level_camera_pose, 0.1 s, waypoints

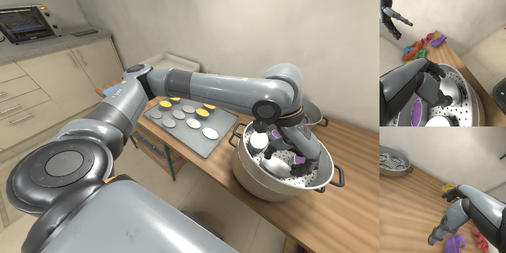R 556 196 9, 0 100 0, 82 -1 58, 96, tips 17 -13 122, 29 106 123, 6 107 125, -18 107 121. L 259 334 158, 1 100 -1, -81 1 58, 52, tips 17 -13 124, 27 -81 125, 6 -82 125, -13 -40 66. Base. Camera 505, 0 76 66, 100 0 0
R639549252500600500582499558096t500500500i500500500m500500500r500500500 L565583289501600499419501558052t500500500i500500500m500500500r500500500 B500500500

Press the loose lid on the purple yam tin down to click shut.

R639549252500600500582500558096 L565584289501600500419501558048t500497500i500502500m500502500
